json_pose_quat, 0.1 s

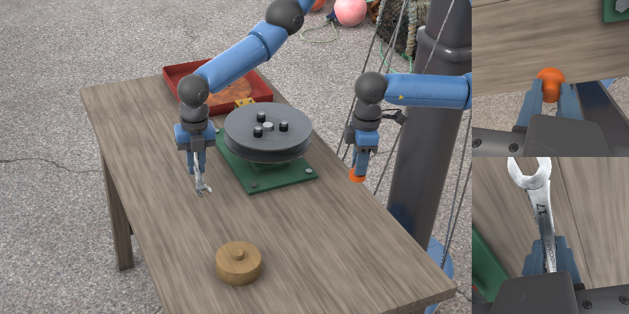R 596 -14 61, 0 0 -100, 99 -16 0, 17. L 228 163 84, 0 0 -100, -35 -94 0, 22. Base. Camera 980 1178 994, -31 -75 -58, -93 38 1
{"right": {"position": [0.596, -0.014, 0.061], "rotation": [0.001, 0.762, 0.648, 0.001], "gripper": 0.017}, "left": {"position": [0.228, 0.163, 0.084], "rotation": [0.001, -0.984, 0.176, 0.001], "gripper": 0.022}, "base": [0.000, 0.000, 0.000]}

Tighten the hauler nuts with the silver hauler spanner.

{"right": {"position": [0.596, -0.014, 0.081], "gripper": 0.000}, "left": {"position": [0.228, 0.163, 0.103], "rotation": [0.001, -0.984, 0.176, 0.000], "gripper": 0.000}}
